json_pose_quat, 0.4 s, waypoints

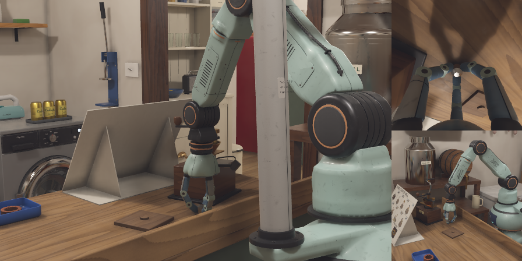R 459 68 16, 1 0 -100, -52 85 -1, 17, tips 0 -16 146, 14 8 146, -14 8 146. Base. Camera -766 710 457, 88 -45 -17, -46 -89 -1
{"arm": {"position": [0.459, 0.068, 0.016], "rotation": [0.003, -0.271, 0.963, -0.003], "gripper": 0.017, "thumb": [0.000, -0.016, 0.146], "index": [0.014, 0.008, 0.146], "middle": [-0.014, 0.008, 0.146]}, "base": [0.000, 0.000, 0.000]}

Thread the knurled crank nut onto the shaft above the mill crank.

{"arm": {"position": [0.459, 0.068, 0.027], "gripper": 0.002, "thumb": [0.000, -0.007, 0.142], "index": [0.003, 0.002, 0.140], "middle": [-0.005, 0.003, 0.142]}}
